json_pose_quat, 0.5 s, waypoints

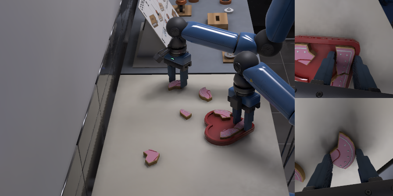R 491 -271 21, 0 1 -100, 78 -63 0, 47. L 273 4 32, 0 0 -100, -67 74 0, 37. Base. Camera 421 1297 1014, 10 -82 -56, -100 -8 -6
{"right": {"position": [0.491, -0.271, 0.021], "rotation": [0.002, -0.903, -0.430, -0.002], "gripper": 0.047}, "left": {"position": [0.273, 0.004, 0.032], "rotation": [0.000, 0.362, -0.932, -0.002], "gripper": 0.037}, "base": [0.000, 0.000, 0.000]}

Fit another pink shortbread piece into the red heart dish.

{"right": {"position": [0.484, -0.255, 0.054], "rotation": [0.002, -0.891, -0.453, -0.002], "gripper": 0.044}, "left": {"position": [0.284, 0.017, 0.059], "rotation": [0.000, 0.312, -0.950, -0.002], "gripper": 0.077}}
